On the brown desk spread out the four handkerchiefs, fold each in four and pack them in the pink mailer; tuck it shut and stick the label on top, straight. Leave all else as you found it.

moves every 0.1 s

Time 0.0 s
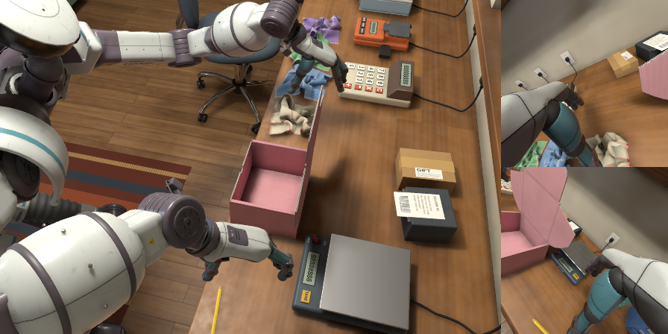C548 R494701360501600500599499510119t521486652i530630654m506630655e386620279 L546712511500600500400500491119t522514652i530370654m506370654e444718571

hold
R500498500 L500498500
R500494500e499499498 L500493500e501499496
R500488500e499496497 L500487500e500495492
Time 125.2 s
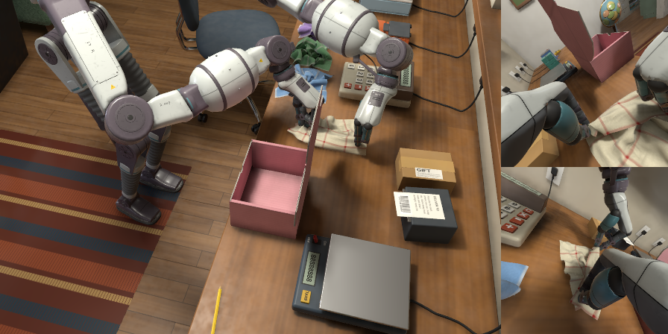C548 R541741508501600500580499440000t521549654i525566655m509555587e421696461 L577735481500600500542500591000t520453653i525434655m509444579e513666580

Rm500500496
Rm500500496
Rm500500496
Rm500500496
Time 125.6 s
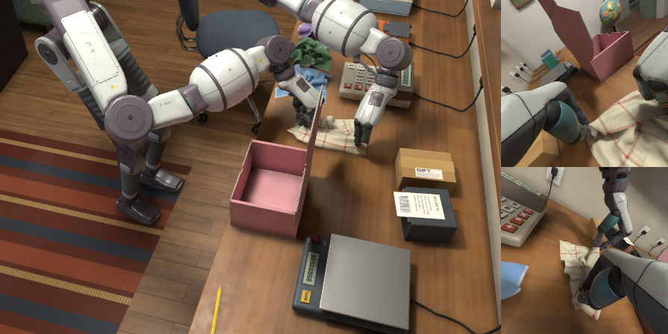C548 R541741508501600500580499440000t521549654i525566655m509555582e421696461 L577735481500600500542500591000t520453653i525434655m509444579e513666580

R500499500m500501497 L500499501
R500497500m500501498 L499497501
R499492500 L499495502500499500500
R499487499 L498492503500498500500
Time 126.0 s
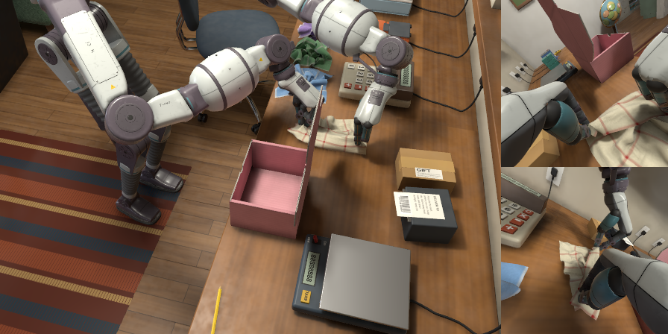C548 R541739508501600500580499440000t521549654i525566655m509556579e422696461 L576734481500600500541500591000t520453653i525434655m509444579e513667581

R498483499 L497489505500497500500
R498481499 L496486506500496500500
R497479499500498500500 L496484507500496500500
R496478498500495500500e500489488 L497484509500496500500e505507524
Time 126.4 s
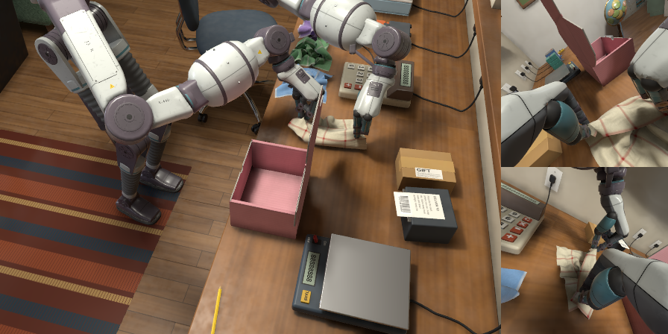C548 R540731508501600500581499441000t521549654i525566655m509556579e422694459 L575728483500600500536500593000t520453653i525434655m509444579e514671589

R493480498500493501500 L496485510500495500500
R492480499500492501500 L496485511500495500500
R491480500500492500500 L496484512500495500500
R489481500500492500500 L497484513500495501500
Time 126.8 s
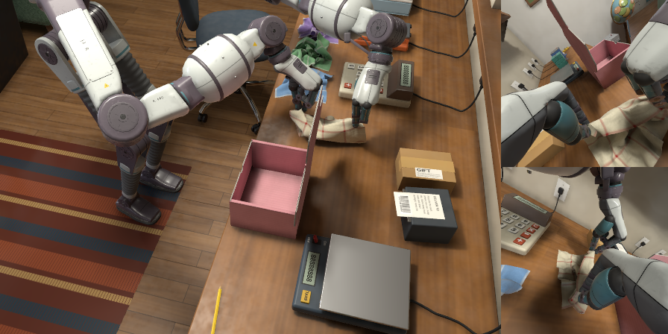C548 R537723508501600499587499450000t521549654i525566655m509556579e420690453 L573721488501600500530499596000t520453653i525434655m509444579e516674600

R488483500501493501500 L497485513500495501500
R489484500501493501500 L498487513500496500500
R491488500500495501500 L498490511500497500500
R494492500500497500500 L498494508500498501500
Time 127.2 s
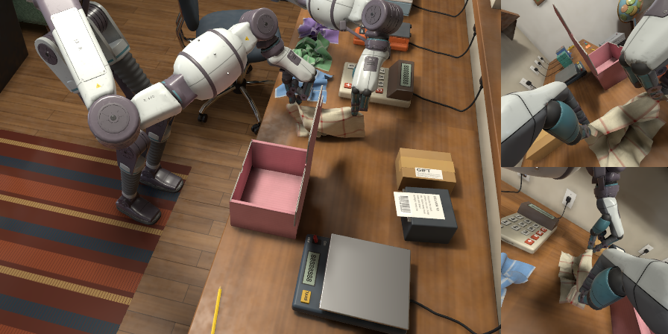C548 R532716508500600500591499459000t521549654i525566655m509556579e417687449 L572716493501600500524500597000t520453653i525434655m509444579e517676607

R497496499500498500500e498495495 L499497504
L500499501500499500500
R500499500
hold
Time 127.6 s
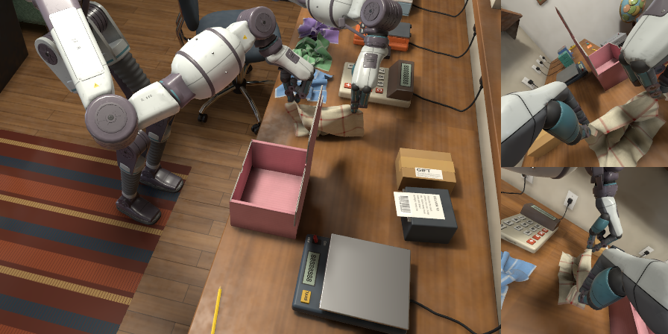C548 R531715508501600499592499461000t521549654i525566655m509556579e417686448 L572715494500600500522500598000t520453653i525434655m509444579e517677609

hold
hold
R500498500 L500498500
R500496501 L500495501
R500492502501499500500 L500491502
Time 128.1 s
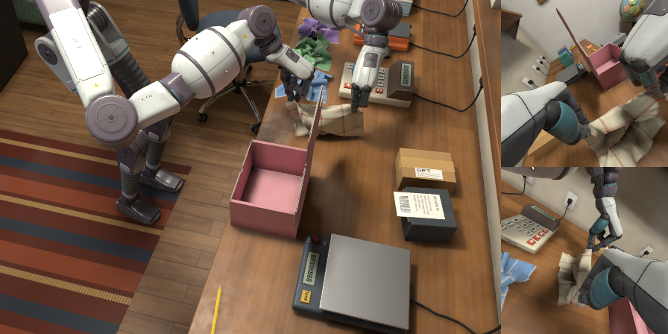C548 R531714508501600500592499461000t521549654i525566655m509556579e417686448 L572714494500600500522500598000t520453653i525434655m509444579e517677609

R499488503 L500488504
R499483504500499501500 L500483505
R499480507500498501500 L500480507
R500478509500498500500 L500478509
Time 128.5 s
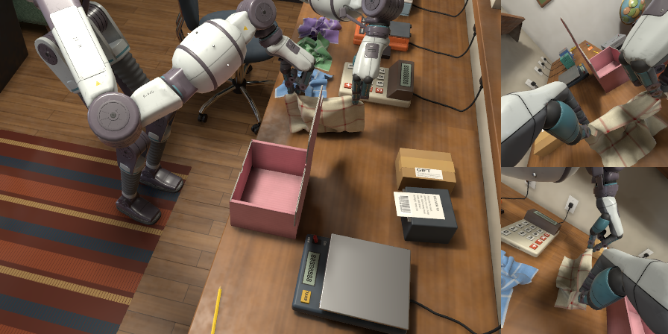C548 R531708510500600500593500463000t521549654i525566655m509556579e419684448 L572707497501600500522500598000t520453653i525434655m509444579e519675611

R499477509500498500500e511490499 L500477511
R499476511500497501500 L500477512
R500478511 L501478513
R500480513500498500500 L501480513500501501500
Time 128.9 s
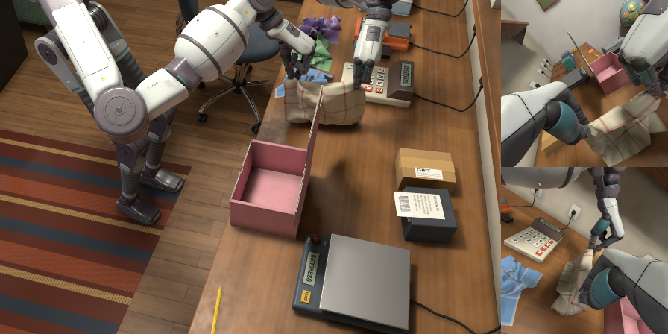C548 R530698514500600500594500466000t521549654i525566655m509556579e424680448 L572698502501600500522500598000t520453653i525434655m509444579e521673615

R500481514500498500500 L501481514
R501482514500498500500 L501482515500499500500
R501483515500498500500 L501483517
R501484517500498501500 L501484518500498501500
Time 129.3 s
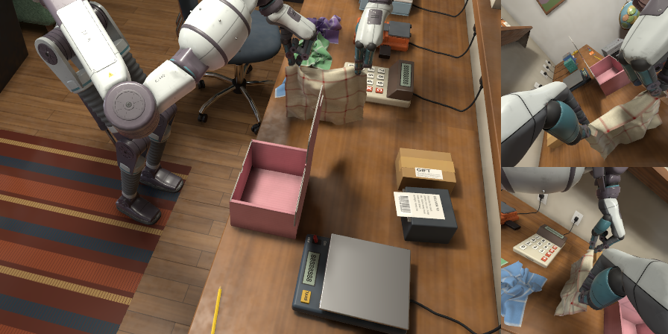C548 R530690520500600500595500469000t521549654i525566655m509556579e430678451 L573690508501600500522500598000t520453653i525434655m509444579e522671620

R501484519500498501500 L502485520
R502485520500498500500e517493508 L502486521500499500500
R502487521500498500500 L502487522500499500500e503495520
R501488521500498500500 L502488522500498500500
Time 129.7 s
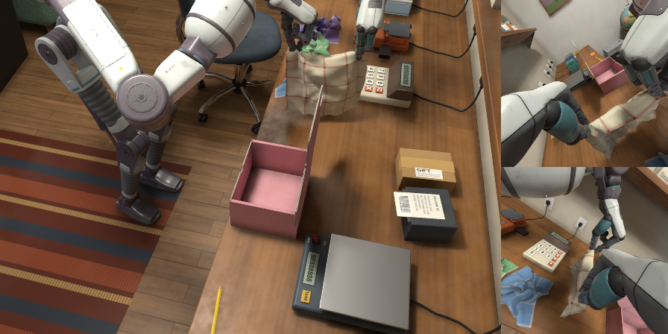C548 R531684528500600500596500471000t521549654i525566655m509556579e437676454 L574684517500600500520500598000t520453653i525434655m509444579e523670627

R501489521500498500500 L503489521
R501492517500498500500 L502492518
R502494513 L502494514501499501500
R501497509 L501497509
